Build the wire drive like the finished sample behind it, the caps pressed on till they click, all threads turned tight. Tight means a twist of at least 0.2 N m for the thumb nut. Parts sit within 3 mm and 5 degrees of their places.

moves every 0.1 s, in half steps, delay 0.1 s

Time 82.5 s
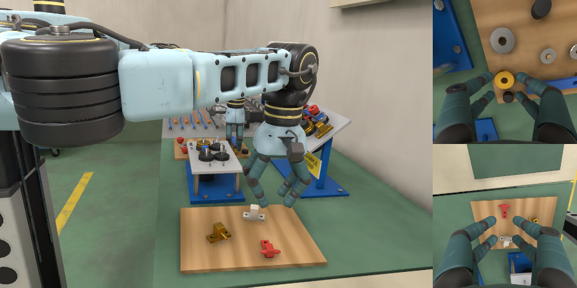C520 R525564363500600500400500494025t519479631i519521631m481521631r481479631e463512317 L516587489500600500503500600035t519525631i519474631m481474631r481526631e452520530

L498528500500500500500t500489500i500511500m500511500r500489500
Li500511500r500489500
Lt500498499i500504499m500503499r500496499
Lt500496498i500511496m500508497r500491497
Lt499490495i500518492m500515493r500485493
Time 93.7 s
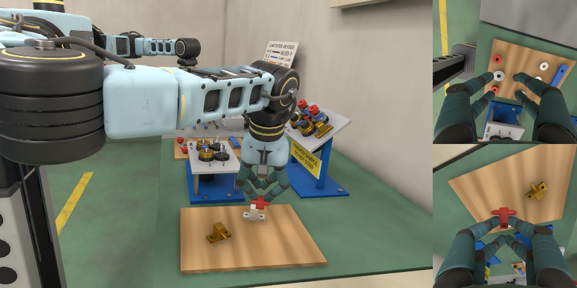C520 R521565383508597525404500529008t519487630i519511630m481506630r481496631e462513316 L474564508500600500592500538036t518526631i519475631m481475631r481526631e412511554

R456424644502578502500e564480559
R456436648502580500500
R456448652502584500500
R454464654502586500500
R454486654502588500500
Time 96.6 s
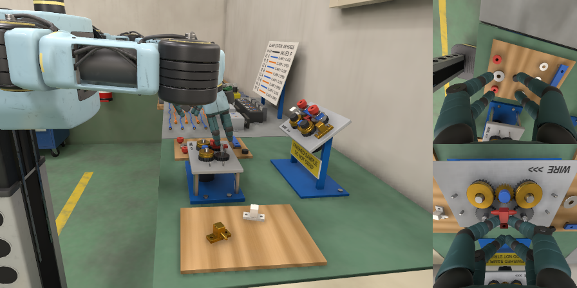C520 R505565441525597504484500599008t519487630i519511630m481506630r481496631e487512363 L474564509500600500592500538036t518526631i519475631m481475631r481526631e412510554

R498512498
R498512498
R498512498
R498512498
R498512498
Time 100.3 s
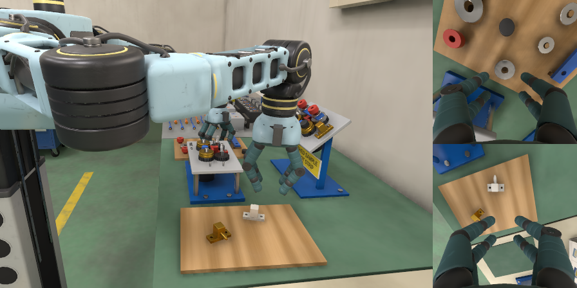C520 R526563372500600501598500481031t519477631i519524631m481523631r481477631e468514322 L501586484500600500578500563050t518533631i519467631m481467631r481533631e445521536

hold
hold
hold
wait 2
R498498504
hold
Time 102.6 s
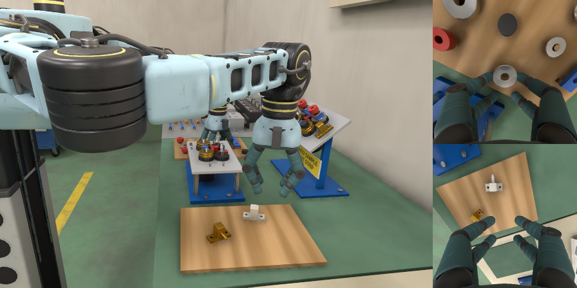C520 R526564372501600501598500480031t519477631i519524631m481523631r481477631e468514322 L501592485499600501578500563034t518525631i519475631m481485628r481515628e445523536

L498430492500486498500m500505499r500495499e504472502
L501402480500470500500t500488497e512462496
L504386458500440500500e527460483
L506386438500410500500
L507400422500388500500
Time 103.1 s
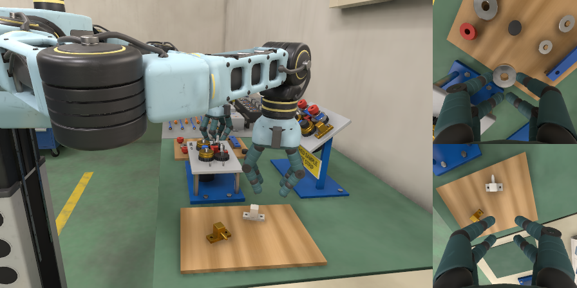C520 R526564372501600501598500480031t519477631i519524631m481523631r481477631e468514322 L501575480500600500561500579034t518524631i519474631m481491627r481509627e449515534

L509416414500376500500
L510436412500370500500
L510452412500370500500e549480434
L507470420500380500500
L505486430500394500500
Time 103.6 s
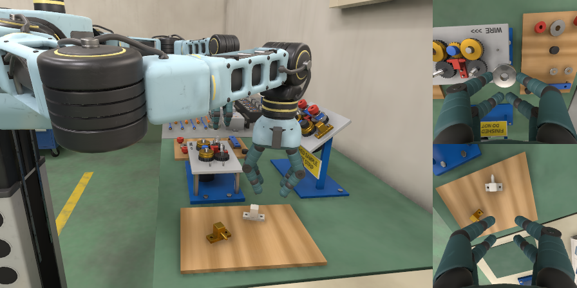C520 R526564372501600501598500480031t519477631i519524631m481523631r481477631e468514322 L504559462500600501471499596034t518524631i519474631m481492627r481509627e459511521

L502504450498422500500
L501514470498450500500
L498514488
hold
hold
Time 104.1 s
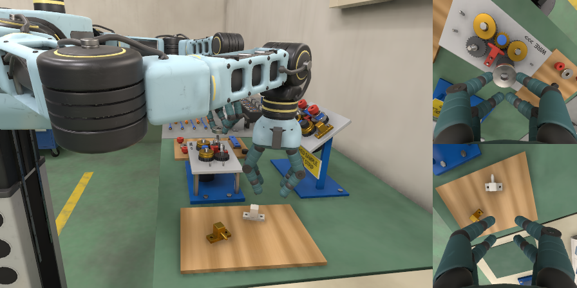C520 R526564372501600501598500480031t519477631i519524631m481523631r481477631e468514322 L505560453499600500431499572034t518524631i519474631m481492627r481509627e462512516

L498500502
hold
hold
L496500502
L494504504
L494508504
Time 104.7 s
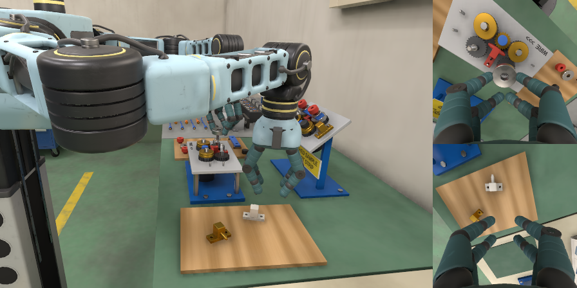C520 R526564372501600501598500480031t519477631i519524631m481523631r481477631e468514321 L505561453499600500431499573034t518524631i519474631m481492627r481509627e462512516

L496510504
L498512502
L498512500
L498512500
L496512500
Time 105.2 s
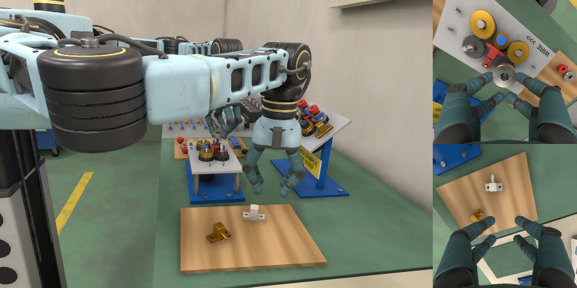C520 R526564372501600501598500480031t519477631i519524631m481523631r481477631e468514321 L505564453499600500431499573034t518524631i519474631m481492627r481509627e462514516

L496512502
L496512502
L498512502
L498512502
L498512502
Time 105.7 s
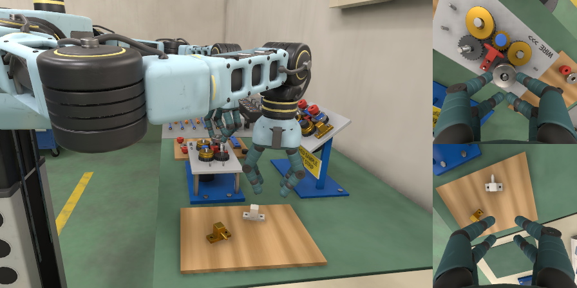C520 R526564372501600501598500480031t519477631i519524631m481523631r481477631e468514321 L504566453499600500431499573034t518524631i519474631m481492627r481509627e462515516

L498512502
L498512502
L498512502
L498512500
L498512500
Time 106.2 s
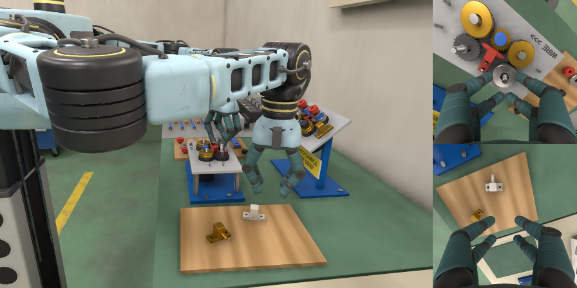C520 R526564372501600501598500480031t519477631i519524631m481523631r481477631e468514321 L504570453499600500431499573034t518524631i519474631m481492627r481509627e461517516

L498508500500498498500
hold
L498502502
L498502502500500500500
hold
L498498502
hold
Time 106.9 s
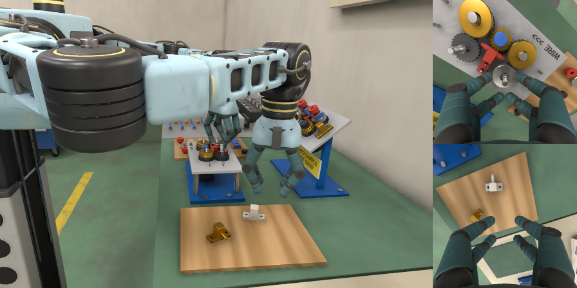C520 R526564372501600501598500480031t519477631i519524631m481523631r481477631e468514322 L504570453500600500431500572034t518524631i519474631m481492627r481509627e461517516

hold
R498498502
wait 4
Lt500490498
Lt500495499i500509498
Lt500501500i500499500
Lt500502500i500497500m500497500r500503500
Lt500504500i500496500m500495501r500505501
Lt500508500i500491500m500484503r500516503
Li500493500m500482503r500518503
Lt500503500i500498500m500484503r500516503
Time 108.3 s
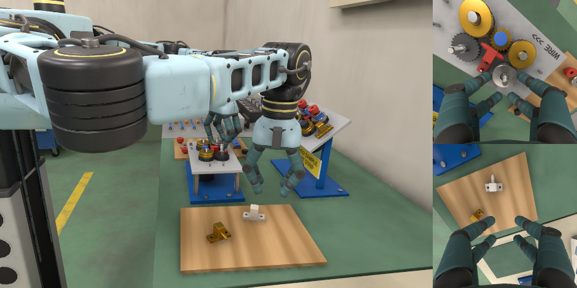C520 R526564372501600501598500480031t519477631i519524631m481523631r481477631e468514322 L505570453500600500431500572047t518531631i519468631m481483628r481517628e461517516

Lm500489502r500510502
Lr500506501
hold
L498492502m500498500
L498482500t500501500i500499500m500498500r500503500
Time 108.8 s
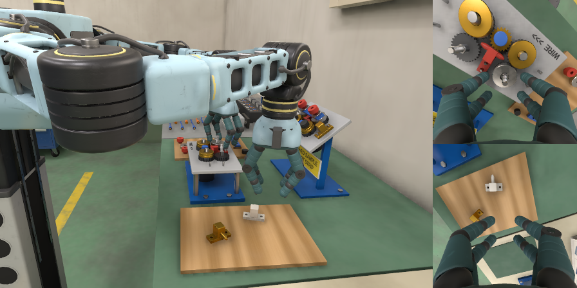C520 R526564372501600501598500480031t519477631i519524631m481523631r481477631e468514322 L504570453500600500431500572049t518532631i519467631m481469631r481531631e461517516

L496460504m500498500
L492438510502500498500
L481432527504500496500
L468444551508498490500
L451478580515498487500
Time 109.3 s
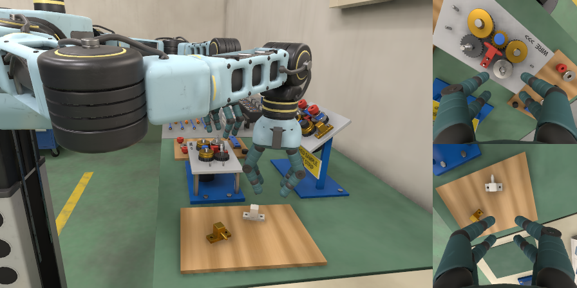C520 R526564372501600501598500480031t519477631i519524631m481523631r481477631e468514322 L504561454501600501431500572050t518533631i519467631m481468631r481533631e461513518

L436508604519496481500
L425538619523496481500e422504595
L421558623523496479500e412508589
L423572621523496481500
L425580617523496481500
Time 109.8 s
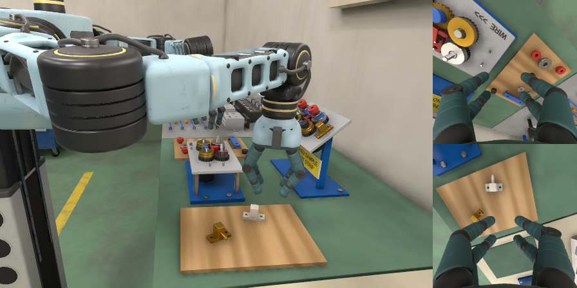C520 R526564372501600501598500480031t519477631i519524631m481523631r481477631e468514322 L489565479517597516429501571050t518533631i519467631m481467631r481533631e443513540

L432580605521496483500
L438576592519498485500
L453562568514498489500
L468548547510498492500
L483530523
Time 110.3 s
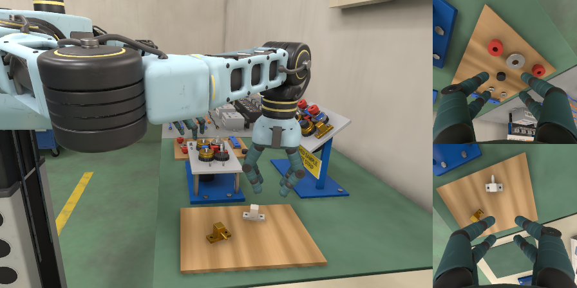C520 R526564373501600501598500480031t519477631i519524631m481523631r481477631e468514322 L478580499528592528428500569050t518533631i519467631m481467631r481533631e426517549

L492514510
hold
hold
L496500500
L496512500
L494526500
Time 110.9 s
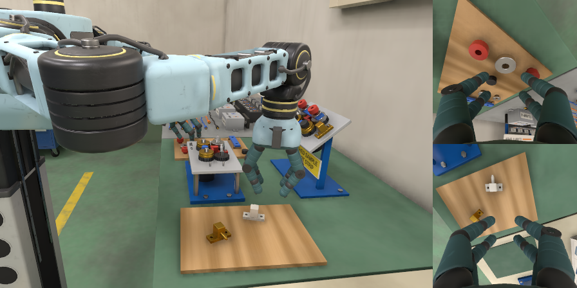C520 R526564372501600501598500480031t519477631i519524631m481523631r481477631e468514322 L476584502529591530427500569050t518533631i519467631m481467631r481533631e423518550

L496534500
L496534500t500494500i500506500m500506500r500494500
L498524502502500498500t500488500i500512500m500512500r500488500
Lt500488500i500512500m500512500
Lt500489500i500512500m500511500r500488500
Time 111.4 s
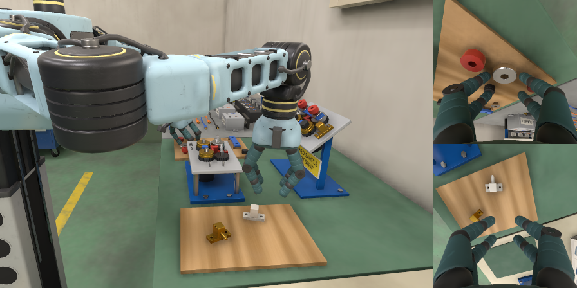C520 R526564372501600501598500480031t519477631i519524631m481523631r481477631e468514322 L475590502529590531427500569039t518526631i519471631m481474631r481526631e424520550

Lt500499499i500504499m500502499r500499499
L498506502500500502500t500495498i500511497m500505498r500495498
Lt501492497i500518495m500510496r500490496
Lt501490497i500518495m500511496
L496502502t500488497i500520495m500510497r500490497
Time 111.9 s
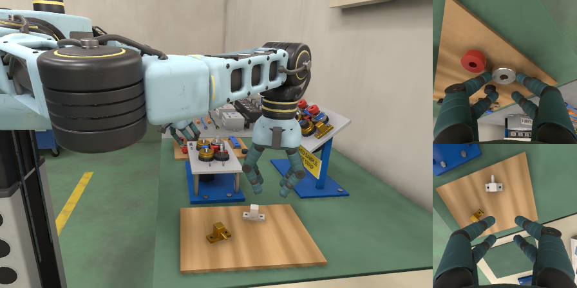C520 R526564372501600501598500480031t519477631i519524631m481523631r481477631e468514322 L475590502529591531427500569035t518524631i519473631m481485629r481515628e424520550

L496486500t500488497
L500466492502506500500
L513438469500518500500t500490498i500517496m500499501r500501501e522476495
L524418439500532500500t500494499i500512498m500494503r500506503
L540406406500548500500i500511498m500493503r500507503
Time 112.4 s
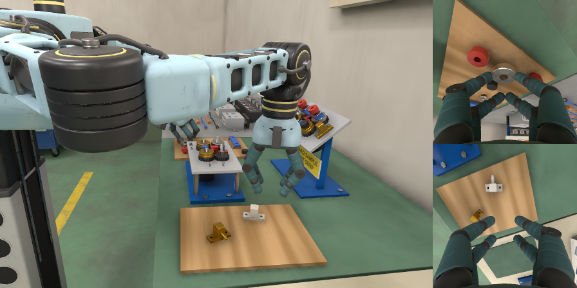C520 R526564373501600501598500480031t519477631i519524631m481523631r481477631e468514322 L476585500530591530430500571034t518523631i519473631m481492627r481509627e424519549

L551406384502560500500t500492498i500513497m500496501r500504501
L557414368500568500500t500491497i500515496m500500499r500499499
L560422360500572500500t500490497i500517495m500504498r500496498e597470432
L562432356498574500500t500489497i500518495m500505498r500495498e589466429
L562438354498576500500t500488497i500520494m500505498r500495498
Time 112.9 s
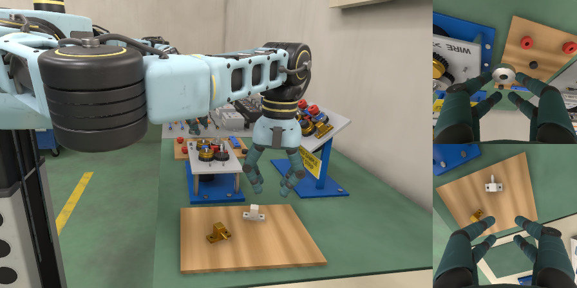C520 R526564372501600501598500480031t519477631i519524631m481523631r481477631e468514322 L487566475539591515467499594034t518523631i519473631m481488628r481512628e443513540

L564448352498578500500
L564458352498578498500
L562476362498572498500
L553494380496564498500
L537512415496546498500
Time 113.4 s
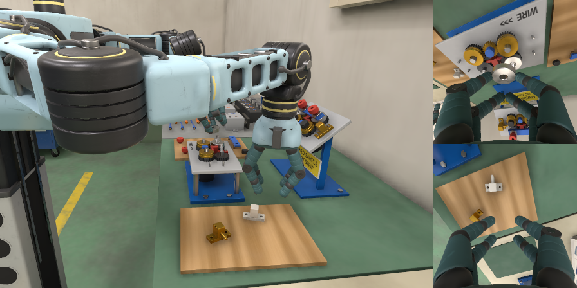C520 R526564372501600501598499480031t519477631i519524631m481523631r481477631e468514322 L502555442540591491524499597034t518523631i519473631m481493626r481508626e460508521

L522522451496528498500
L509520482498512498500
hold
L498504502
hold
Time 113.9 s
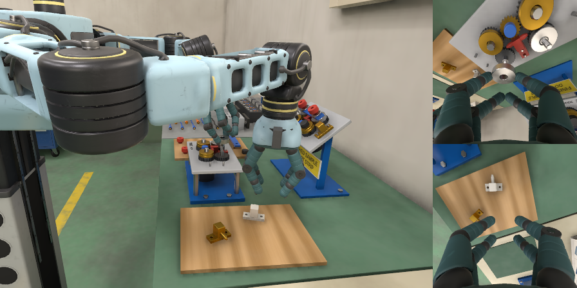C520 R526564372501600501598500480031t519477631i519524631m481523631r481477631e468514322 L507559430537591482544500590034t518523631i519473631m481493626r481508626e463511513

hold
hold
hold
L498498504
hold
L498498504
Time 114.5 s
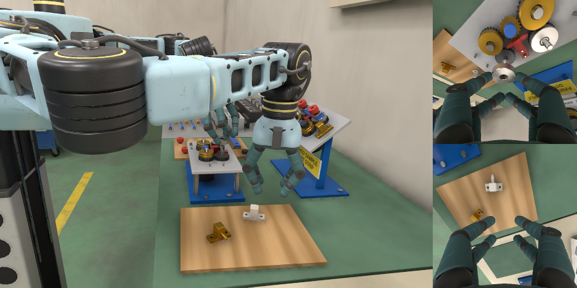C520 R526564372501600501598500480031t519477631i519524631m481523631r481477631e468514322 L507559430538591482544500590034t518523631i519473631m481493626r481508626e463511513

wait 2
L496500504
L496502506
L498506506
L498510504
L498512502
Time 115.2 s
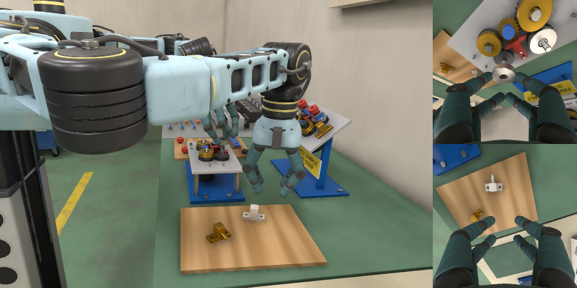C520 R526564372501600501598500480031t519477631i519524631m481523631r481477631e468514322 L507560431538591482544500590034t518523631i519473631m481493626r481508626e463511514

L498512502
L498510502
L498510502
L496510502
L496512502
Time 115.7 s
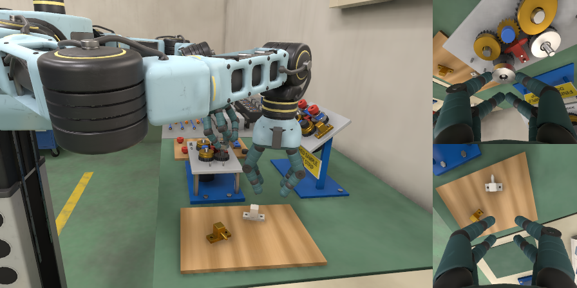C520 R526564372501600501598500480031t519477631i519524631m481523631r481477631e468514322 L507563431538591482544500590034t518523631i519473631m481493626r481508626e463512514

L496512502
L498512502
L498510502
L498510502
L498512502
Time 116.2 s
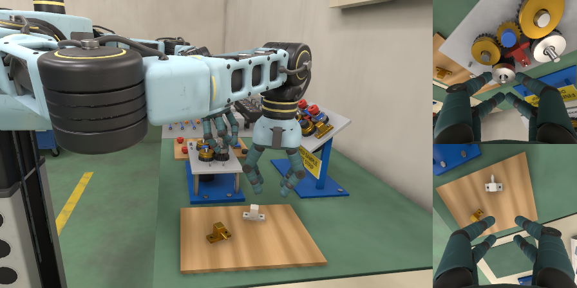C520 R526564372501600501598500480031t519477631i519524631m481523631r481477631e468514322 L507565431538591482544500590034t518523631i519473631m481493626r481508626e463514514

L498512502
L498512502
L496510502e500498500
L496508502
hold
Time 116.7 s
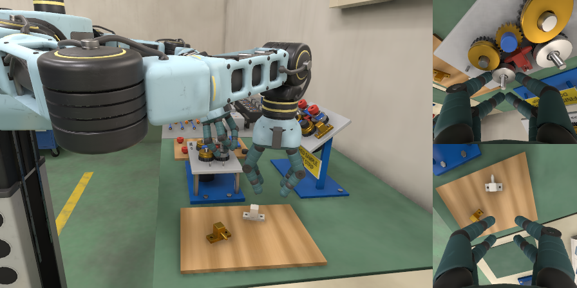C520 R526564372501600501598500480031t519477631i519524631m481523631r481477631e468514322 L507568431538591482544500590034t518523631i519473631m481493626r481508626e463514514

hold
L498502502t500489497i501520494
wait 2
L498498502
hold
Li501520494
Li501520494
Lt500493498i501512497
L498500502t500499500i500502500
Lt500502500i500498500m500498500r500502500
Lt500504500i500496500m500496501r500504501
Lt500508500i500493500m500487502r500513502
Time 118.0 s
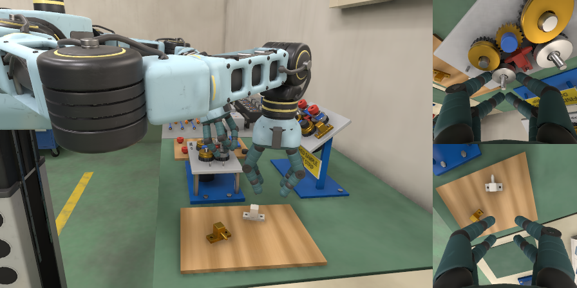C520 R526564372501600501598500480031t519477631i519524631m481523631r481477631e468514322 L507568431538591482544500590039t518526631i519471631m481491626r481509626e463514514

Lt500509500i500491500m500481504r500518504
Lt500504500i500496500m500482504r500517504
Li500501500m500487503r500513503
Lm500492501
hold
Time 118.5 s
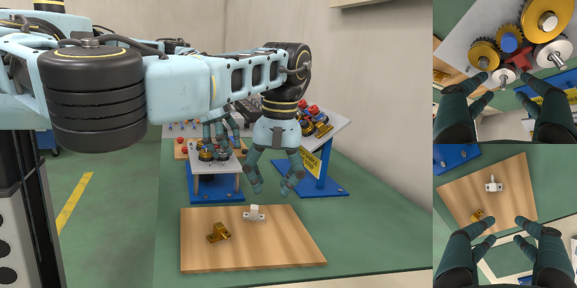C520 R526564372501600501598500480031t519477631i519524631m481523631r481477631e468514322 L507568431538591482544500590050t518532631i519466632m481471631r481529631e463514514

L498494502r500503500
L498482502
L498464506500502500500t500495500i500505500m500505500r500495500
L499442516500506502500m500505500r500495500
L502432538502512504500t500495500i500506500r500495500
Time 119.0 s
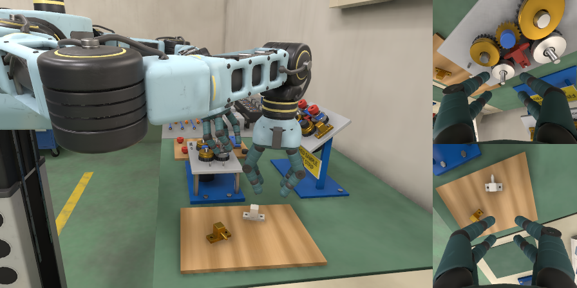C520 R526564372501600501598500480031t519477631i519524631m481523631r481477631e468514322 L507563432537591481545500589043t518529631i519470632m481472631r481528631e463512515

L509446576506524510500t500499500i500503499m500501500r500498500
L515472615509536514500t500495499i500508498m500507499r500493498
L520502645513546517500t500498499i500503499m500502499r500497499
L522526661515550519500t500494498i500509498m500508498r500492498
L523542665517552519500t500500501i500499501m500499501r500502501e452512558
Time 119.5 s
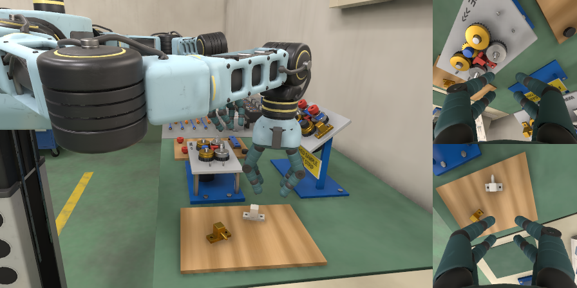C520 R526564372501600501598500480031t519477631i519524631m481523631r481477631e468514322 L510557452525595480564499577032t518524630i519476630m481476630r481523630e456510526

L524554663519552517500t500501501e462508543
L522562659519552515500
L522566657522550513500
L520568655522550511500m500499500
L518572649522548509500
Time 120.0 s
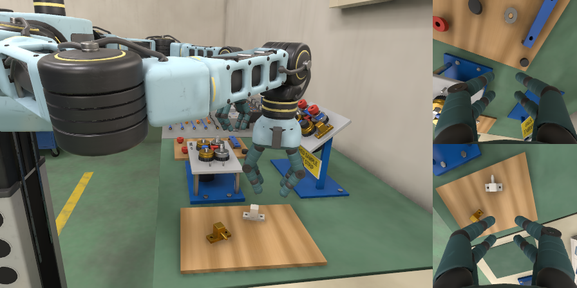C520 R526564372501600501598499480031t519477631i519524631m481523631r481477631e468515322 L515570487506599487589500546033t518525631i519476631m481475631r481525631e447513536

L517572635522542507500e496514500
L514566613518536503500
L509552578514526501500
L502536548510516500500
L501518522
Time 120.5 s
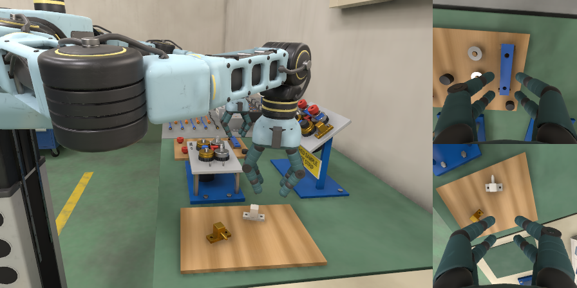C520 R526564373501600501598500480031t519477631i519524631m481523631r481477631e468514322 L519584512500600498598501519033t518525631i519475631m481475631r481525631e446516536

hold
hold
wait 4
L498498498
hold
hold
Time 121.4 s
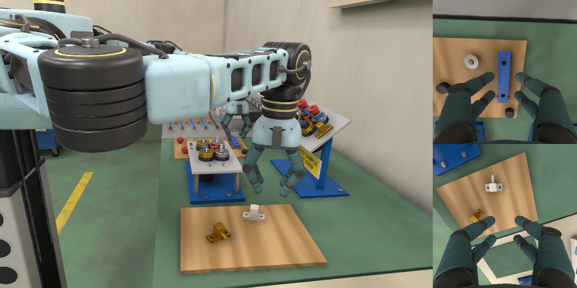C520 R526564372501600501598500480031t519477631i519524631m481523631r481477631e468514322 L519585514500600500598500517033t518525631i519475631m481475631r481525631e446517536

hold
L494508500500502500500
L494518498500504498500
L494528498
L496528498t500494500i500506500m500506500r500494500
